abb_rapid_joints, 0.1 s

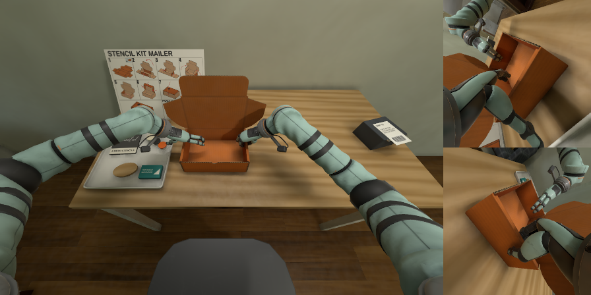R joints 45 37 -33 96 91 -80 -29, 522 -94 834, 28 1 -96, 0 100 1, 3, tips 12 30 104, 18 46 105, 4 47 106. L joints 56 56 -55 97 103 -57 -39, 521 144 834, 28 0 -96, 0 100 0, 81, tips 13 30 90, 18 -110 90, 3 -110 91. Torso joints 223. Base. Head 0 46. Camera 149 1 1336, 58 0 -82, 0 -100 0
T_ROB_R: MoveAbsJ [45.4,36.5,-33.4,95.7,91.4,-80.1,-29.4], vmax, fine, tool0;
T_ROB_R: g_MoveTo 3.4;
T_ROB_R: Set_thumb [12.3,30.3,103.8];
T_ROB_R: Set_index [18.4,46.1,104.8];
T_ROB_R: Set_middle [4.3,46.5,106.1];
T_ROB_L: MoveAbsJ [56.1,55.9,-55.3,97.1,103.0,-57.1,-38.6], vmax, fine, tool0;
T_ROB_L: g_MoveTo 80.6;
T_ROB_L: Set_thumb [12.9,30.0,90.4];
T_ROB_L: Set_index [18.0,-109.8,90.0];
T_ROB_L: Set_middle [3.1,-110.2,91.4];
Set_torso [223.3];
Set_base [0.0,0.0,0.0];
Set_head [-0.1,46.0];

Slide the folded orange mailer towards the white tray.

T_ROB_R: MoveAbsJ [45.2,36.4,-33.4,95.3,91.4,-80.1,-29.8], vmax, fine, tool0;
T_ROB_R: g_MoveTo 0.0;
T_ROB_R: Set_thumb [11.9,29.7,103.9];
T_ROB_R: Set_index [18.4,46.7,105.3];
T_ROB_R: Set_middle [3.8,47.1,106.2];
T_ROB_L: MoveAbsJ [59.2,61.0,-53.6,102.0,106.5,-59.8,-33.0], vmax, fine, tool0;
T_ROB_L: Set_thumb [12.7,26.6,92.8];
T_ROB_L: Set_index [18.0,-108.2,91.1];
T_ROB_L: Set_middle [3.0,-107.8,93.1];
Set_base [0.2,0.0,0.0];
